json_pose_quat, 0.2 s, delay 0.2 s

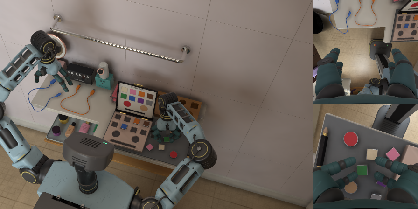R 453 -173 36, -33 -12 -94, -36 93 1, 34, tips 19 -25 110, 19 25 110, -19 25 110, -19 -25 110. L 392 308 322, 0 0 -100, 0 -100 0, 112, tips 19 66 131, 19 -66 131, -19 -66 131, -19 66 131. Base. Camera -403 -338 1525, 57 15 -81, 32 -94 6
{"right": {"position": [0.453, -0.173, 0.036], "rotation": [0.176, 0.183, -0.967, 0.029], "gripper": 0.034, "thumb": [0.019, -0.025, 0.110], "index": [0.019, 0.025, 0.110], "middle": [-0.019, 0.025, 0.110], "ring": [-0.019, -0.025, 0.110]}, "left": {"position": [0.392, 0.308, 0.322], "rotation": [0.001, 1.000, 0.000, -0.001], "gripper": 0.112, "thumb": [0.019, 0.066, 0.131], "index": [0.019, -0.066, 0.131], "middle": [-0.019, -0.066, 0.131], "ring": [-0.019, 0.066, 0.131]}, "base": [0.000, 0.000, 0.000]}

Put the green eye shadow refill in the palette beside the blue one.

{"right": {"position": [0.454, -0.184, 0.029], "rotation": [0.180, 0.192, -0.964, 0.034], "gripper": 0.035, "thumb": [0.019, -0.026, 0.110], "middle": [-0.019, 0.026, 0.109], "ring": [-0.019, -0.026, 0.109]}, "left": {"position": [0.392, 0.309, 0.321]}}
